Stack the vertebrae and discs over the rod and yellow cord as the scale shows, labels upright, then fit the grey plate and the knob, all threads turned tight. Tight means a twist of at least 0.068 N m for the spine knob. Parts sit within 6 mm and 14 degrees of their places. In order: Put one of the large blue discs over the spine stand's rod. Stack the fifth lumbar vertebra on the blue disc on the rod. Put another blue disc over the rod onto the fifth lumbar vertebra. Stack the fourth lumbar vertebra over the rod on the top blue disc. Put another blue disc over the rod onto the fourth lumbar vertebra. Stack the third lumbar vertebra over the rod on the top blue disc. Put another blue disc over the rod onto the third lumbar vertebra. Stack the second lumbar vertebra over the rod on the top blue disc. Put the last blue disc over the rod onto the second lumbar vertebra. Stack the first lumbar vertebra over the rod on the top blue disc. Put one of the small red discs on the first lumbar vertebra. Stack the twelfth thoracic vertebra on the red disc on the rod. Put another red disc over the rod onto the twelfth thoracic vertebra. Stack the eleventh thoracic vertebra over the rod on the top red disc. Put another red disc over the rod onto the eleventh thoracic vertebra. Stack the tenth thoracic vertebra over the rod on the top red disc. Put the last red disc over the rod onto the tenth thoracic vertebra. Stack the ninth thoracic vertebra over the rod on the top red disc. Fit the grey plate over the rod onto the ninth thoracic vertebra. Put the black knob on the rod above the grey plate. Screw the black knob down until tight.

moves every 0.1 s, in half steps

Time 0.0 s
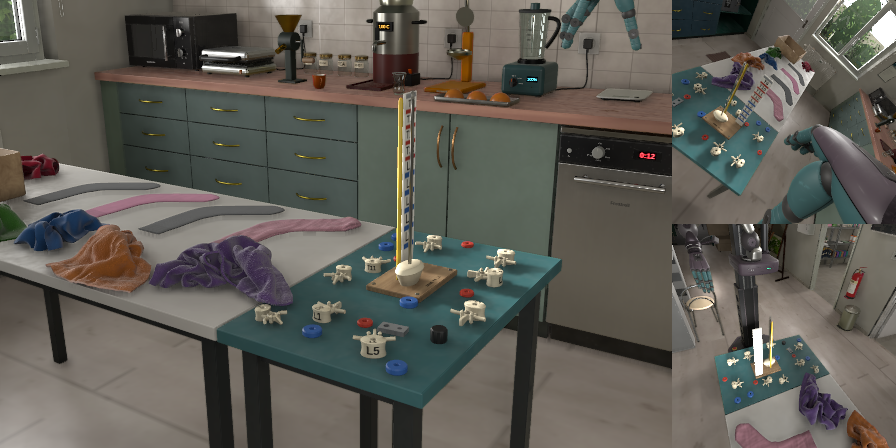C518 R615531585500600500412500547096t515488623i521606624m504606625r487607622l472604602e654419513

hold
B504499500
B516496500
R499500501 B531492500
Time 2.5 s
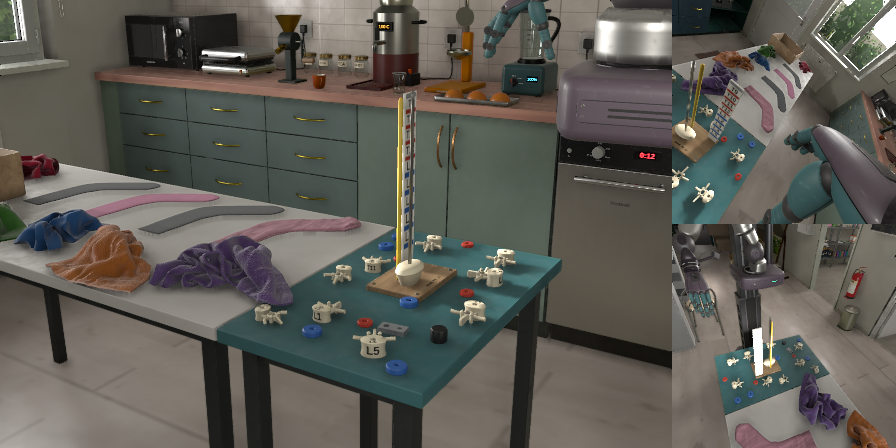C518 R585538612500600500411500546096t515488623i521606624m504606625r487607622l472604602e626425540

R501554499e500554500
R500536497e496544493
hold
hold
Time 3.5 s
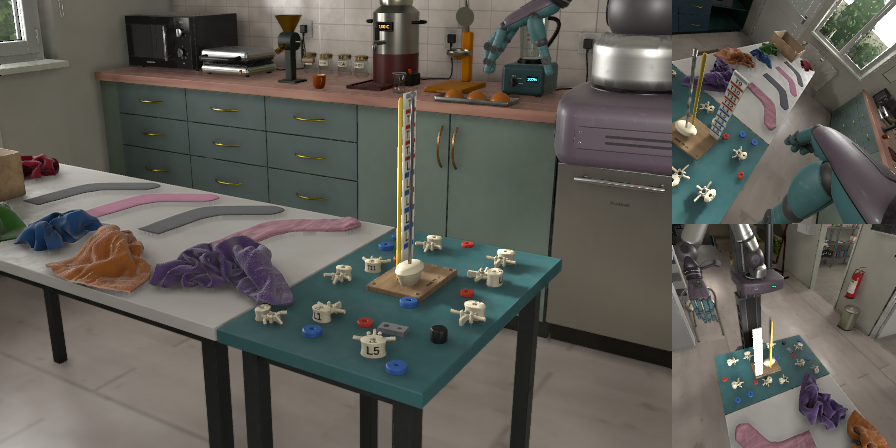C518 R585544612500600500411500546096t515488623i520606624m504596625r487602622l472603603e625433539

Ri495500500m502448456r502437457l507439486
Rm501470460r502456447l507444457
Rr502484459l505472452
Rr501498486l501496470
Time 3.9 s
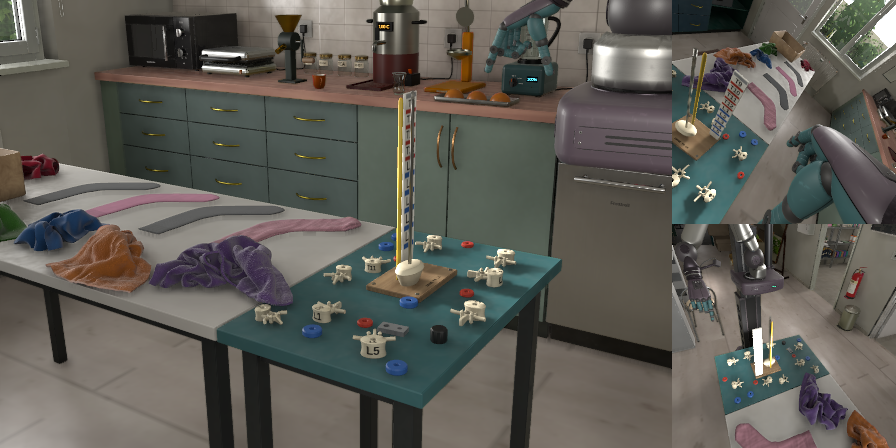C518 R585544612500600500411500546072t515488623i515605624m506544580r490540572l480537570e625433539

Rm501500494r500500498l500501493
Rr500500498l500500498
Rr500501496
Rm500500499
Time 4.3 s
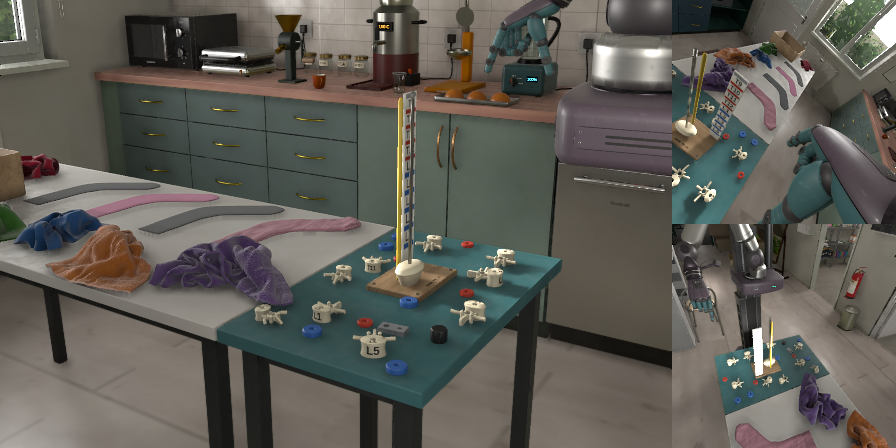C518 R585544612500600500411500546072t515488623i515605624m506544574r490540568l479539561e625433539

hold
hold
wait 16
R489520506497506500500t500510501i500484501
R476542513493512502500t500512501i500483498
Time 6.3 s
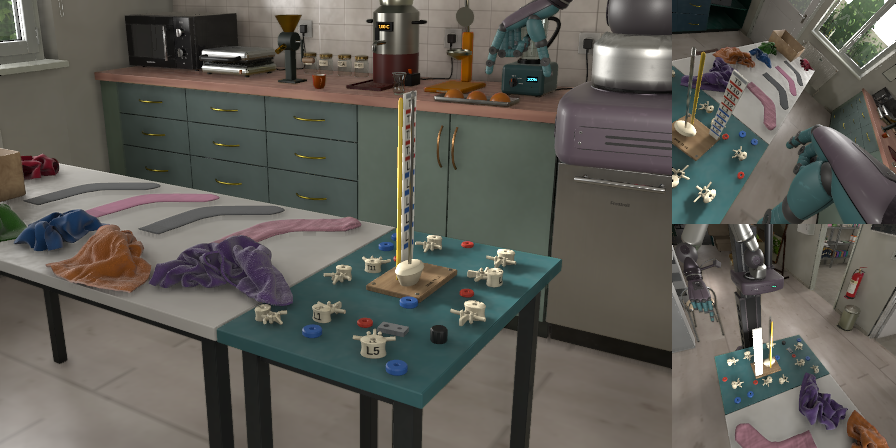C518 R585546612500600499412500548062t515493624i515596625m506544574r490540566l479539560e625433540

R455578526489518503500t500513501i500485496
R441606538486520506500t500510497i501486483
R430626544485520507500t500511491i501488485
R429636545485516510500t501513483
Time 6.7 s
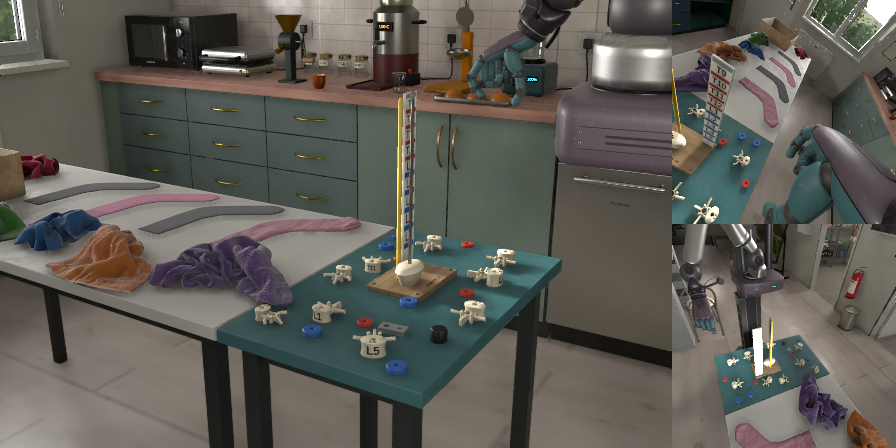C518 R577560617497600492417502556040t515506622i516578611m506544574r490540566l479539560e627442556

R427638544487512510500t500510485
R429638542489508511500t500506495i500498499l500500499
R429636542489504511500t499509500i501491497m500500498r500500498l500501498
R427636541490502513500t500502500i500498500m500499500r500499500l500500499
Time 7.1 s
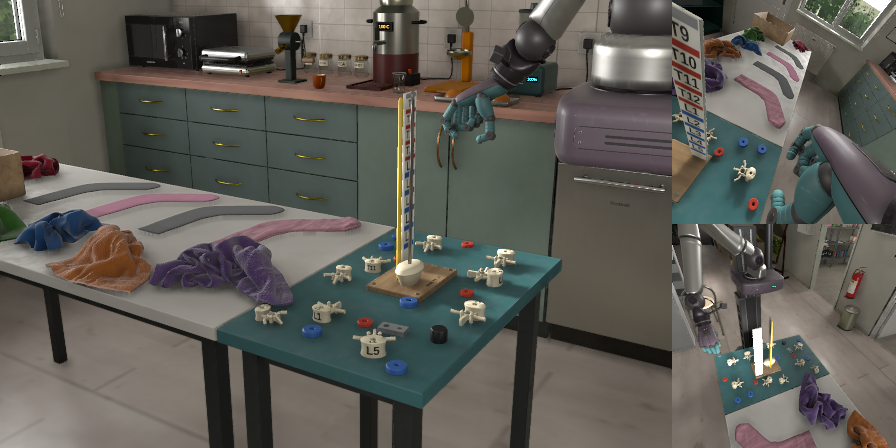C518 R563585625489598483420501560023t516519610i517571606m506544573r490540565l478539559e628462578

R426636539492502511500t501506497i501494499m500500498r500500498l501501498
R424638538492506511500t500495500i499504502m500500501r500500501l501500501
R419636535493510510500t500498498i499505501
R416634535493514510500i499506501
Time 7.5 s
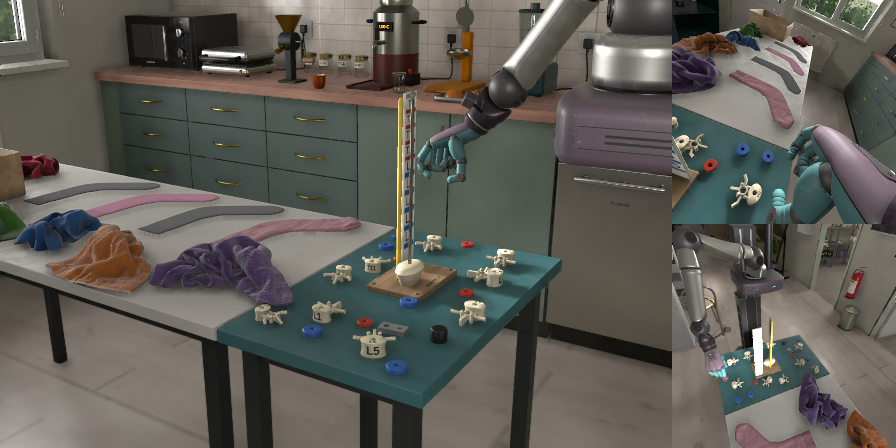C518 R550608632483596478422500562026t516518608i516574608m506544574r490540566l479539559e623486592

R413628532494518509500
R416620530494524506500
R428598522496524504500
R446570515499522501500
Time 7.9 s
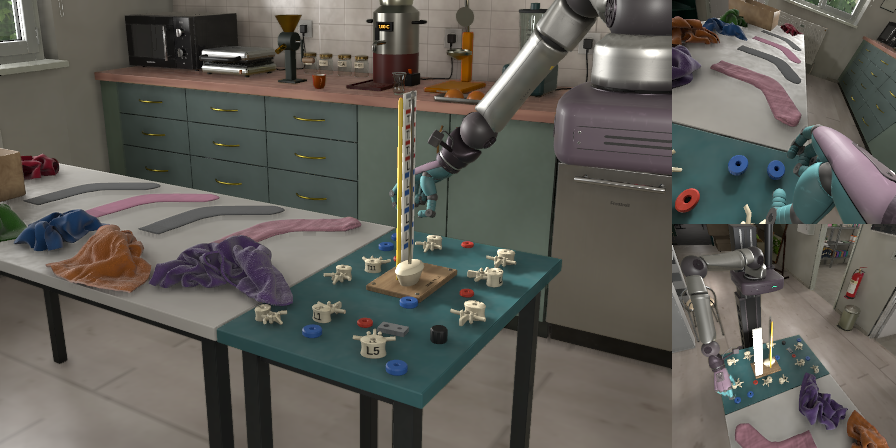C518 R537625636478595477429500570027t516518607i516576608m506544574r490540566l479539560e614508597

R469540509
R485516504501508501500
hold
hold
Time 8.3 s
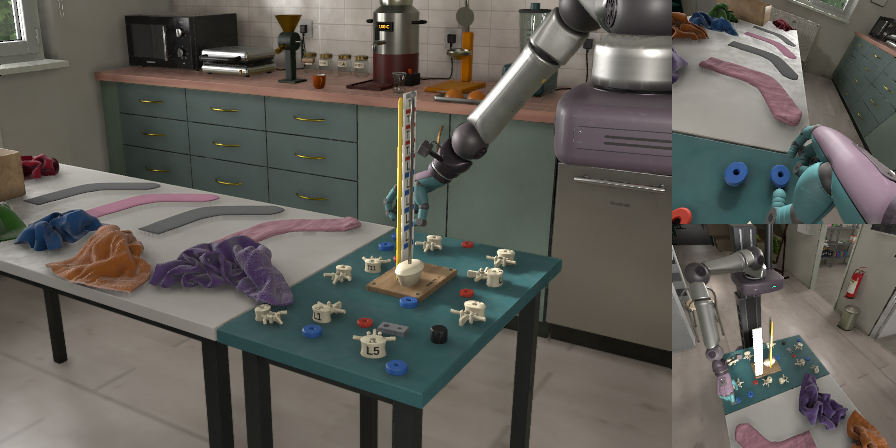C518 R533631637476594478433500574027t516518607i516576608m506544574r490540566l479539560e612514597

hold
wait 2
R501496496
hold
hold
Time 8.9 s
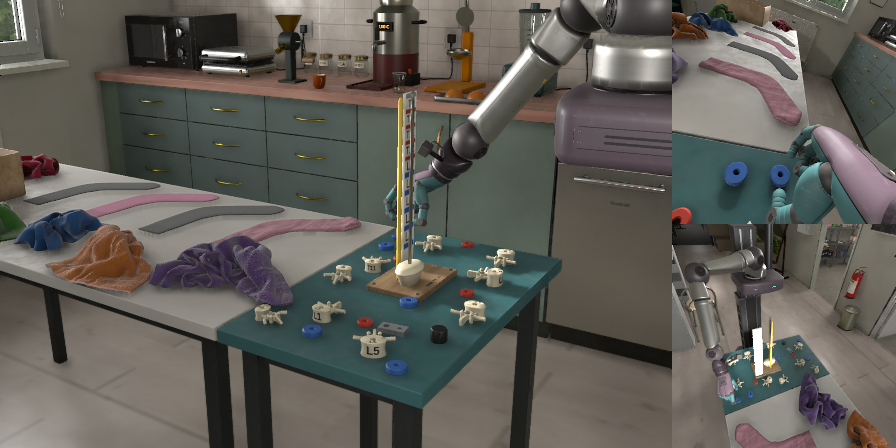C518 R533631637476595478433500575027t516518607i516576608m506544574r490540566l479539560e612515597

hold
hold
R496512504
R493528510
R492542511e466538501
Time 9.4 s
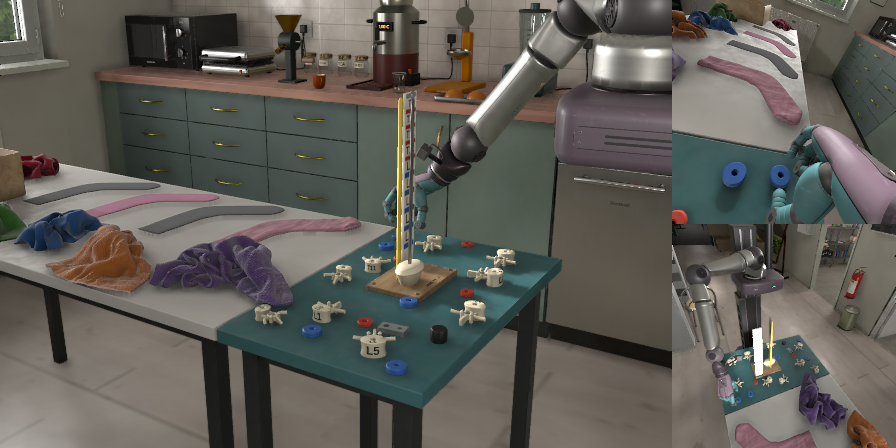C518 R533633638475594478433500575027t516518607i516576608m506544574r490540566l479539560e611516597

R494546509
R497532503
hold
hold
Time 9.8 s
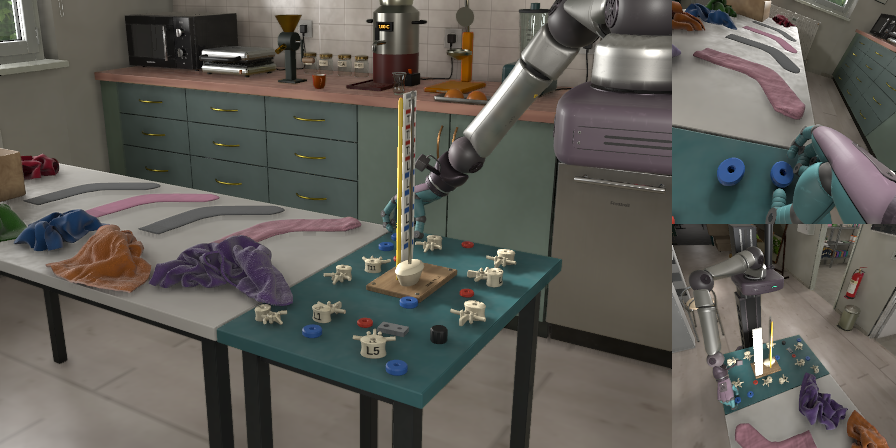C518 R532638639475594478433500575027t516518607i516576608m506544574r490540566l479539560e608521597

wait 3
R501502499
R501504499
R500508500
R499508499
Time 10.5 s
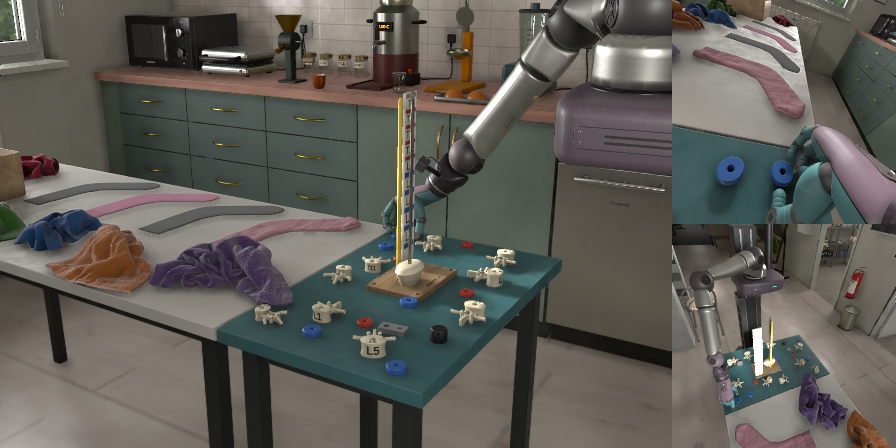C518 R532639639476594478433500575027t516518607i516576608m506544574r490540566l479539560e607522597

R500508497
R500508497
R501508499
R501508499
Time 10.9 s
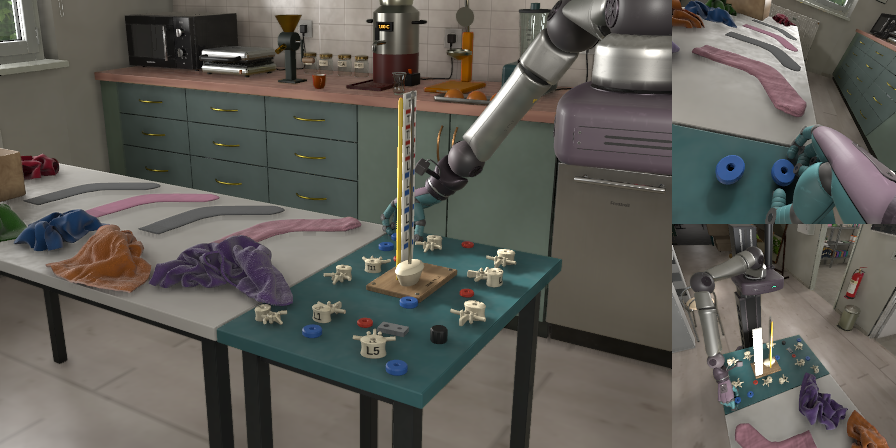C518 R532640639475594478433500575027t516518607i516576608m506544574r490540566l479539560e607523597

R500498497
hold
R500498497
hold
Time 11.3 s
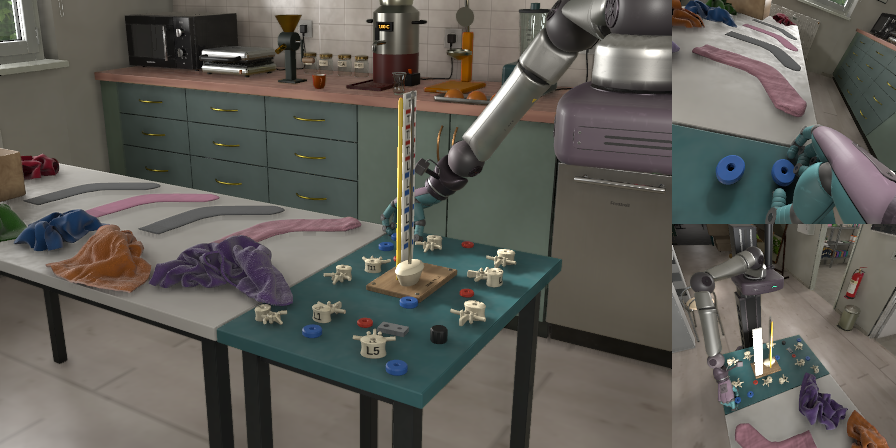C518 R532640639476595478433500575027t516518607i516576607m506544574r490540566l479539560e607523597

hold
hold
R503498497t501505500i501495500
hold
Ri501495500
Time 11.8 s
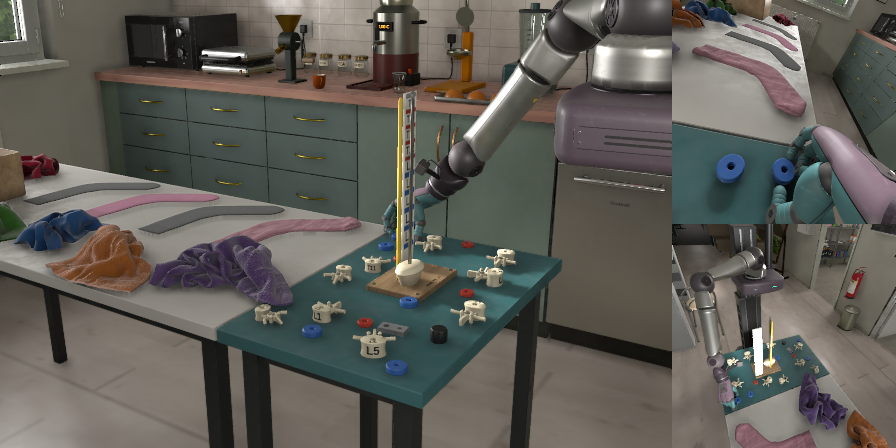C518 R532640639476595478433500575021t517522607i517572608m506544574r490540566l479539560e607523597

R501500499t500502500i500495500
Ri500495500
Rt499498500i500495500
Rt499496500i501495500
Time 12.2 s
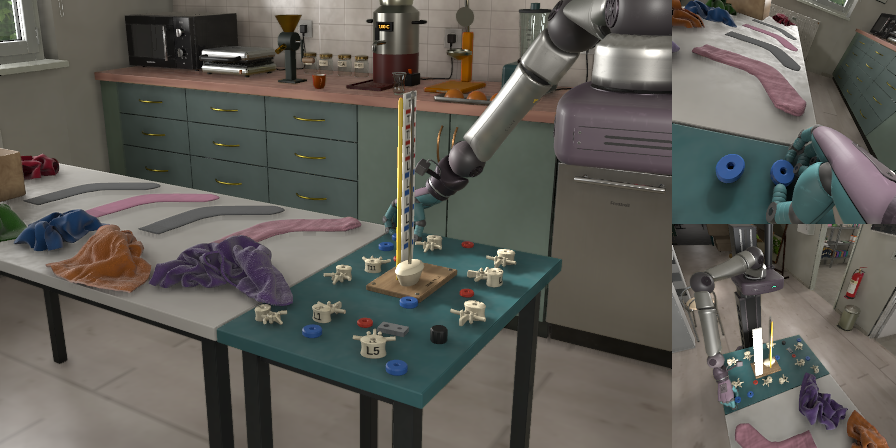C518 R532641639476595478433500575018t517522606i517567608m506544574r490540566l479539560e607523597

Rt499501499i500499499
Rt500506499i500498498m500500497r500500497l500500498
Rt501509498i501496497
Ri501495498m500500497r500500497l501500497
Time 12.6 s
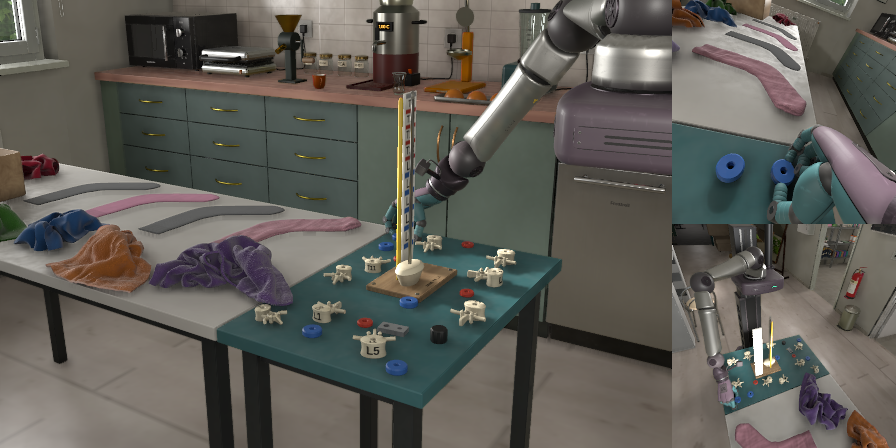C518 R532641639476595478433500575016t517524606i517567607m506544572r490540564l479539558e607523597

Rt501504499i501495499m500500497r500500497l501500497
Rt500502500i500497500m500500497r500500497
Rm500500497r500500497l500500498
R500496497m500500497l500501498
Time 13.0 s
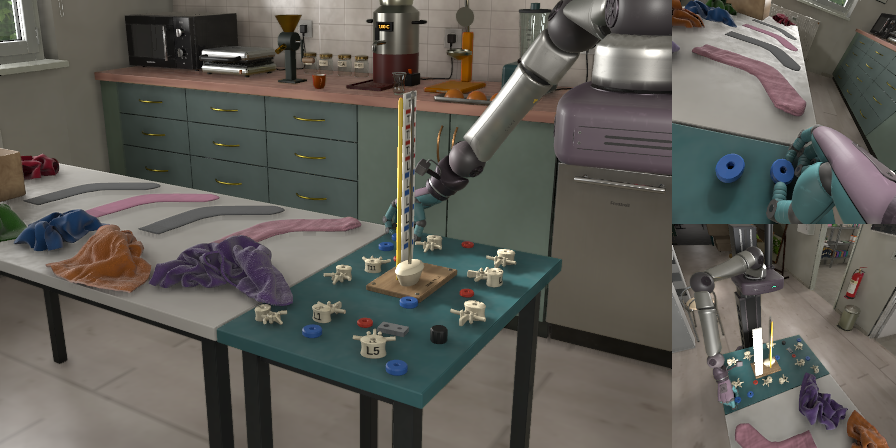C518 R532641639476595478433500575015t518525607i517567608m506544568r490540560l479539555e607523597

R500492497i501496499r500501498
R501482499500502500500
R501464499500502497500
R503434497499508496500
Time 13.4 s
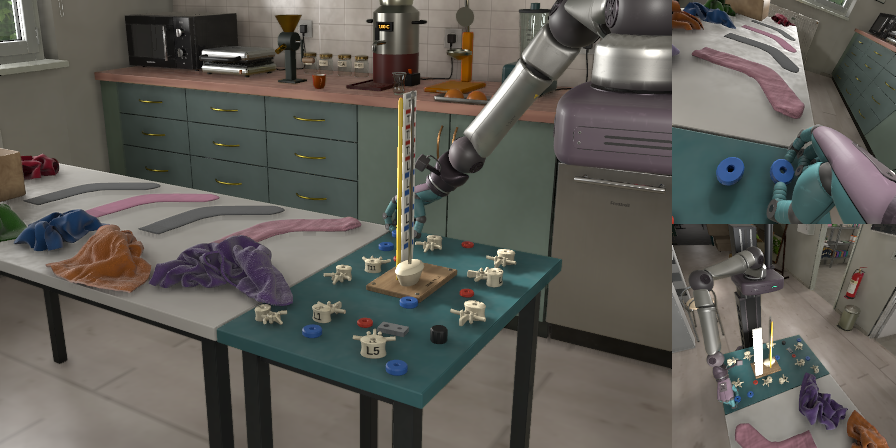C518 R533637639476595478434500575015t518525607i518567608m506544566r491541559l479540554e608521597

R506398497496514490500
R511372494494522489500
R517358488491528486500i500495498m500501499r499501499
R524356481493532485500t500503499m500501498l500501499
